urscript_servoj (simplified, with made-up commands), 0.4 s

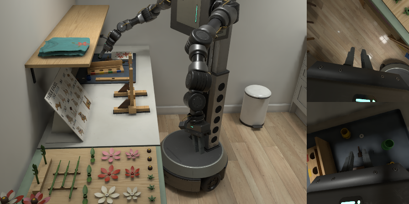R joints -18 59 5 75 -26 -21 -103, 405 -734 850, 54 -30 -79, -49 -87 0, 26. L joints 83 22 117 39 50 19 21, 580 682 955, 4 32 -95, 3 -95 -32, 20. Torso joints 870. Base. Camera 1242 1373 1734, -46 -73 -51, -85 53 1
right: servoj([-0.3108, 1.0253, 0.0907, 1.3175, -0.4567, -0.3734, -1.8039])
right: rq_move(196)
left: servoj([1.4432, 0.3777, 2.0415, 0.6839, 0.8709, 0.3276, 0.3602])
left: rq_move(208)
set_torso([0.870])
set_base([0.000, 0.000, 0.0000])

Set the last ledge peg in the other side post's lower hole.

right: servoj([-0.2443, 0.9649, 0.0493, 1.2242, -0.4192, -0.3504, -1.8888])
left: servoj([1.4442, 0.3772, 2.0406, 0.6853, 0.8715, 0.3273, 0.3598])
set_base([0.000, 0.000, -0.0005])
